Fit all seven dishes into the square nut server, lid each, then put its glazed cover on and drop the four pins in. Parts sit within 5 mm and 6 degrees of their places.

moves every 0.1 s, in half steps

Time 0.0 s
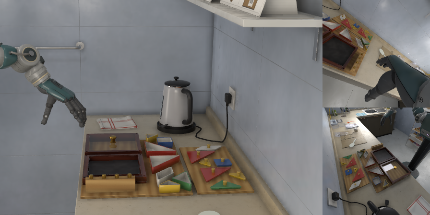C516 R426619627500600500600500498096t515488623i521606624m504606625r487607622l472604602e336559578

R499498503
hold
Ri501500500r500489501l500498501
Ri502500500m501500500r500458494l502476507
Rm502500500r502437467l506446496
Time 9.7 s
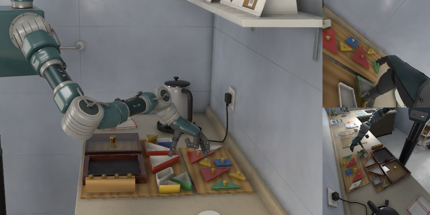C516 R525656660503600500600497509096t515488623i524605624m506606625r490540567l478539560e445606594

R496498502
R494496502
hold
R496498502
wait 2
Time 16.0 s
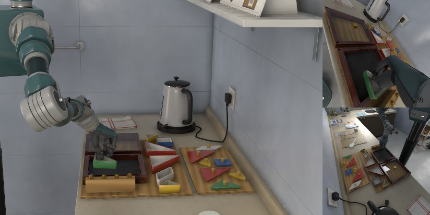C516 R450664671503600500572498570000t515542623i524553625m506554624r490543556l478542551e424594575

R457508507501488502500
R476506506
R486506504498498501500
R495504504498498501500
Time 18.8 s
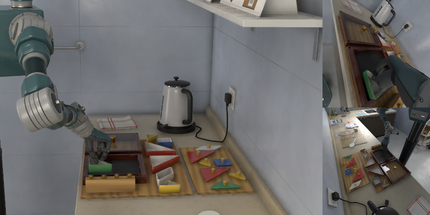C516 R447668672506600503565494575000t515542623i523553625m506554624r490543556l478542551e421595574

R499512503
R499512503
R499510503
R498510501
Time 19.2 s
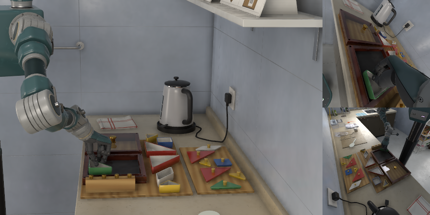C516 R447671673506600503565494575000t515542623i523553625m506554624r490543556l478542551e420596575

R498512501
R498512501
R499512503
R498510501
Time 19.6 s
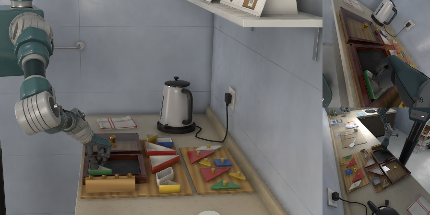C516 R447673672506600503565494575000t515542623i523553625m506554624r490543556l478542551e419597575

R497510499
R497508497
R497508499
hold
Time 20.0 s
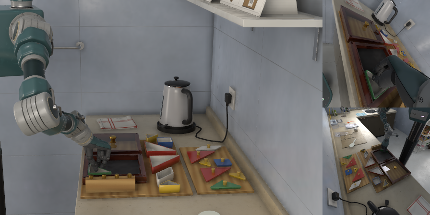C516 R447675672506600503565494575000t515542623i523553625m506554624r490543556l478542551e419598576

hold
hold
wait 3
R499502503t504525488i497486494m499488494
Rt501504498i500498499m500498499
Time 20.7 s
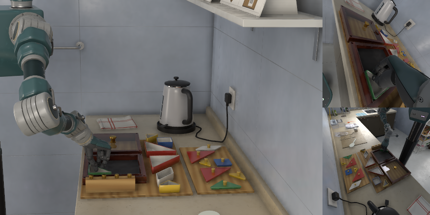C516 R447675672506600503565494575000t515541623i523553625m504554625r490543556l478542551e419598576

Rt500499500i500501500m501501500
Rt501499500i500502500m501501500
Rt500499500i500502500m500502500
Rt500498500i500502500m500502500
Rt500495500i500504500m500505500r500499502l500499502
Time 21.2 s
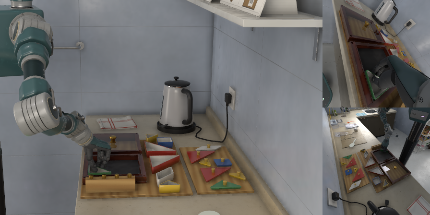C516 R447675672506600503565494575004t515538624i523556625m505557625r490543556l478542551e419598576

Ri500504500m501504500r500499504
Rr500497505l501498505
Ri500502500r500499506l500499503
R498490501t500498500i500502500m500501500l501499505
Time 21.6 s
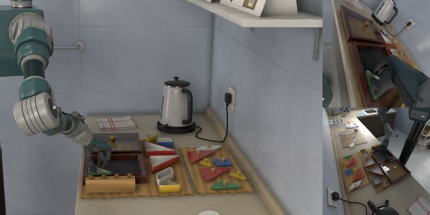C516 R447675672506600503565494575011t515534624i523560625m506560625r490540563l478540556e419598576

R498472501t500498501m500501501r500501503l501499504
R504458500499504498500r500500502
R521462498498516501500
R541474494498530501500r500499501
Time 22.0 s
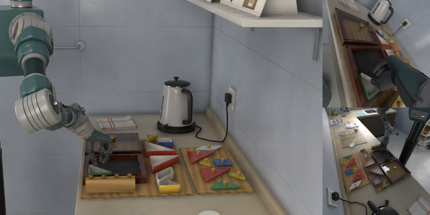C516 R449668671506600502571494571014t515532625i523561625m506561626r490541565l479539559e420596575

R563484491500546500500
R578492489500556500500
R584496489500560500500e500550530
R586500488500562500500
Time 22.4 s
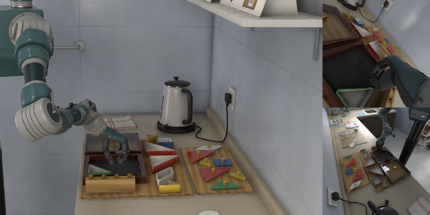C516 R465667669506600500592494539014t515532625i523561625m506561626r490540566l479539559e419603579

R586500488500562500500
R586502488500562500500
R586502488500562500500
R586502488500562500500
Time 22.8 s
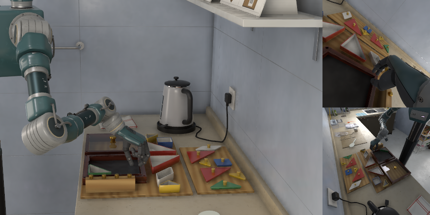C516 R483667666505600499600495495014t515532625i523561625m506561626r490540566l479539559e420617590

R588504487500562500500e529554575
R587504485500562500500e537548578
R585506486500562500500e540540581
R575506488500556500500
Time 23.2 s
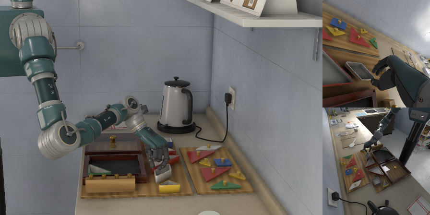C516 R501669662503600498588497453014t515532625i523561625m506561626r490540566l479539559e426627606

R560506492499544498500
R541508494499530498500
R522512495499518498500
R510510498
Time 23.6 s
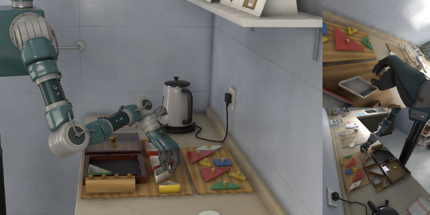C516 R509671661503600498578496437014t515532625i523561625m506561626r490540566l479539559e431630617

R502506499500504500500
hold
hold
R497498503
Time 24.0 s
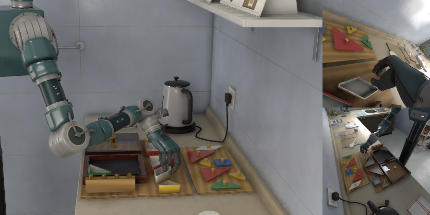C516 R509672661502600498577497436014t515532625i523561625m506561626r490540566l479539559e432630617

hold
hold
hold
R495492515t500501500i500499501m500499500
R494488526499500498500t501500500i500500501m500500499
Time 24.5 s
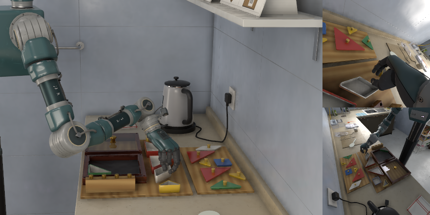C516 R509671663503600498577497436014t515532625i523561626m506561626r490540566l479539559e432631618

R491490536i501500500
R491498536i500500499m500501500
R494506526
R495510513
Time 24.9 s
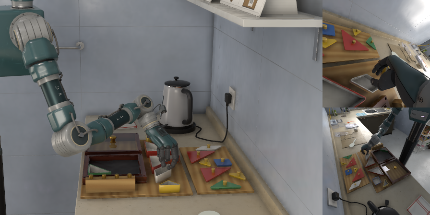C516 R508671669503600497577496436014t515532625i524561625m506562625r490540566l479539559e433632623

R497506503
R496502502
hold
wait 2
R498512501
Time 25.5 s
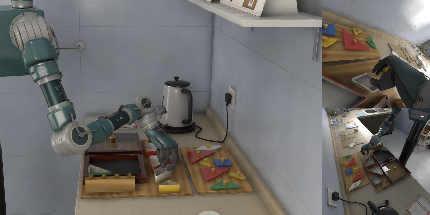C516 R508672669503600497577496436014t515532625i523561625m506562625r490540566l479539559e432632623

R498524501
R498528501502500499500
R498522501e500500496
R498512501
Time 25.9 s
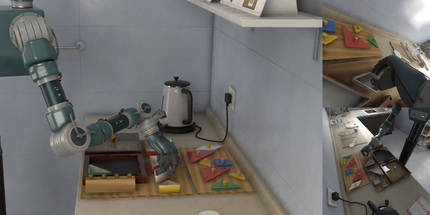C516 R508677669503600498577496436014t515532625i523561625m506562625r490540566l479539559e431633623

R498504501
hold
Rt500506500i500496500m500495500
hold
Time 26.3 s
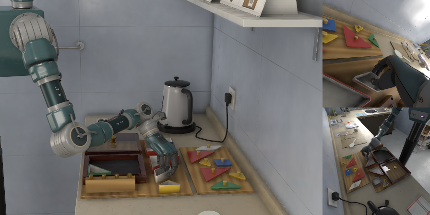C516 R508677669503600498577496436009t515535625i524559625m506559625r490540566l479539559e432633623

Rt500506500i500496500m500495500
Rt500505500i500496500m500495500
Rt500505500i500496500m500495500
Ri500495500m500499499
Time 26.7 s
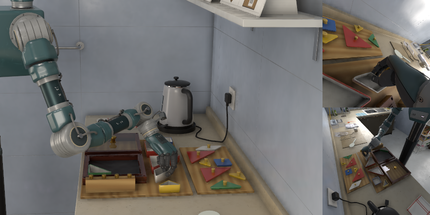C516 R508677669503600498577496436000t515540625i524555626m506555626r490540566l479539559e432633623

R498494501t500509497i499497499m500496498
R498484501t502526488i497489495m499488493r500501498l500500498
R498472501t505540477i496482491m498480489r500500497
R498462501t506542473i495479489m497478487r500500497l501500497
